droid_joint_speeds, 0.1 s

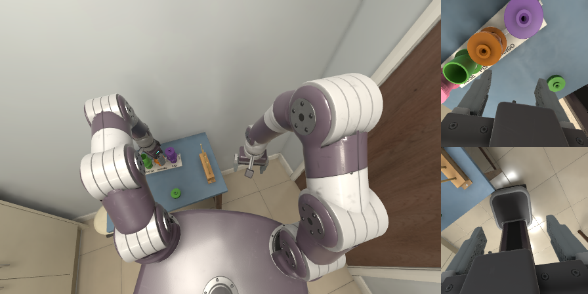R joints -21 14 19 122 0 25 21, 341 -79 291, 0 0 -100, 0 -100 0, 94. L joints 27 38 37 80 1 24 -54, 426 369 153, 1 -1 -100, -45 -89 0, 68. Torso joints 854. Base. Camera 13 8 918, 56 5 -83, 9 -100 0

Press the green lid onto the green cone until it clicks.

[0.00, 0.00, 0.00, 0.00, 0.00, 0.00, 0.00, 0.00, -0.15, -0.19, 0.42, 0.46, -0.13, -0.71, 0.28, 0.22, 0.000, 0.000, 0.000, 0.00]
